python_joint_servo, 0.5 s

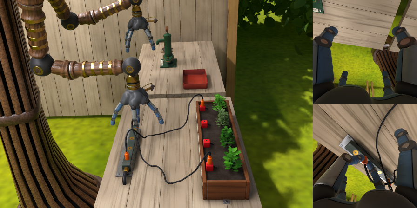R joints 63 -21 -40 111 -13 -94 83, 425 -283 901, 0 0 -100, -33 -94 0, 12, tips 0 -16 179, 116 0 177, 2 16 180, -115 0 177. L joints 67 32 -73 102 32 -109 140, 611 368 1065, 0 0 -100, 57 -82 0, 195, tips 0 110 179, 110 0 179, 0 -110 179, -110 0 179. Torso joints 646. Base. Camera 161 -1708 1731, 22 86 -46, 96 -28 -6
right.servo_j([1.101, -0.367, -0.701, 1.932, -0.233, -1.645, 1.454])
right.gripper.move(0.012)
right.move_thumb(0.000, -0.016, 0.179)
right.move_index(0.116, 0.000, 0.177)
right.move_middle(0.002, 0.016, 0.180)
right.move_ring(-0.115, 0.000, 0.177)
left.servo_j([1.165, 0.552, -1.276, 1.778, 0.558, -1.900, 2.445])
left.gripper.move(0.195)
left.move_thumb(0.000, 0.110, 0.179)
left.move_index(0.110, 0.000, 0.179)
left.move_middle(0.000, -0.110, 0.179)
left.move_ring(-0.110, 0.000, 0.179)
torso.move(0.646)
base.move(0.000, 0.000, 0.000)

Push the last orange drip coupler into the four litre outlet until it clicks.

right.servo_j([1.112, -0.427, -0.491, 2.027, -0.210, -1.619, 1.237])
right.gripper.move(0.000)
right.move_thumb(0.000, 0.000, 0.170)
right.move_index(0.115, 0.000, 0.177)
right.move_middle(0.000, -0.007, 0.166)
left.servo_j([1.162, 0.553, -1.275, 1.775, 0.558, -1.899, 2.446])
